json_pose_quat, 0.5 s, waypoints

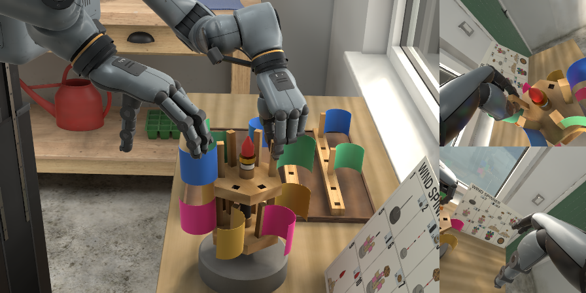R 466 -294 379, 22 1 -98, 97 6 22, 96, tips 17 -13 122, 29 106 123, 6 107 125, -18 107 121. L 559 -33 260, 4 -3 -100, -73 68 -5, 0, tips 16 -35 123, 24 -56 125, 6 -45 63, -14 -43 56. Base. Camera 828 -1047 812, -31 83 -47, 93 36 2
{"right": {"position": [0.466, -0.294, 0.379], "rotation": [0.076, 0.681, 0.724, 0.079], "gripper": 0.096, "thumb": [0.017, -0.013, 0.122], "index": [0.029, 0.106, 0.123], "middle": [0.006, 0.107, 0.125], "ring": [-0.018, 0.107, 0.121]}, "left": {"position": [0.559, -0.033, 0.260], "rotation": [0.013, -0.399, 0.917, -0.024], "gripper": 0.000, "thumb": [0.016, -0.035, 0.123], "index": [0.024, -0.056, 0.125], "middle": [0.006, -0.045, 0.063], "ring": [-0.014, -0.043, 0.056]}, "base": [0.000, 0.000, 0.000]}

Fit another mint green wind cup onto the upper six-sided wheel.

{"left": {"position": [0.548, -0.020, 0.259], "rotation": [0.016, -0.550, 0.835, -0.018], "thumb": [0.021, -0.053, 0.116], "index": [0.022, -0.039, 0.117], "middle": [0.006, -0.044, 0.063], "ring": [-0.013, -0.043, 0.056]}}
